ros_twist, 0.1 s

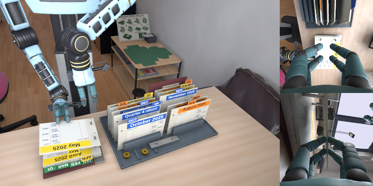R 462 -47 833, 99 13 5, -6 13 99, 0, tips 19 -6 130, 19 8 131, -19 9 130, -19 -6 131. L 512 63 978, 0 8 -100, 99 15 1, 16, tips 18 16 131, 19 -16 131, -19 -16 131, -19 16 131. Base. Camera 1111 73 1438, -77 23 -59, 25 97 6

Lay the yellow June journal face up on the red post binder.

right_twist: {linear: {x: 0.005, y: 0.011, z: -0.056}, angular: {x: -0.01, y: 0.12, z: -0.01}}
right_gripper: {position: 0.000}
right_thumb: {thumb_x: 0.000, thumb_y: 0.000, thumb_z: 0.000}
right_index: {index_x: 0.000, index_y: 0.000, index_z: 0.000}
right_middle: {middle_x: 0.000, middle_y: 0.000, middle_z: 0.000}
right_ring: {ring_x: 0.000, ring_y: 0.000, ring_z: 0.000}
left_twist: {linear: {x: -0.089, y: 0.311, z: 0.003}, angular: {x: -0.04, y: -0.03, z: 0.02}}
left_gripper: {position: 0.016}
left_thumb: {thumb_x: 0.000, thumb_y: 0.000, thumb_z: 0.000}
left_index: {index_x: 0.000, index_y: 0.000, index_z: 0.000}
left_middle: {middle_x: 0.000, middle_y: 0.000, middle_z: 0.000}
left_ring: {ring_x: 0.000, ring_y: 0.000, ring_z: 0.000}
cmd_vel: {linear: {x: 0.000, y: 0.000}, angular: {z: 0.00}}
